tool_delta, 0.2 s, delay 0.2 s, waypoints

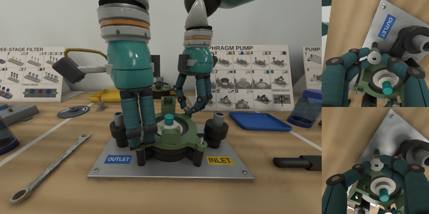R 78 127 278, -2 100 1, 58 2 -81, 16, tips 0 -17 145, 12 16 146, -12 18 146. L -41 130 161, 1 100 -1, -35 1 93, 17, tips 0 18 146, 12 -18 147, -12 -15 147. Base. Head 0 25. Camera 215, 0 42 91, 100 0 0

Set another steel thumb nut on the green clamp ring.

R500501503499501607485t500511496i500493498m500494498 L500500501499500607497t500499500i500502500m500500499 B500500500 E501500
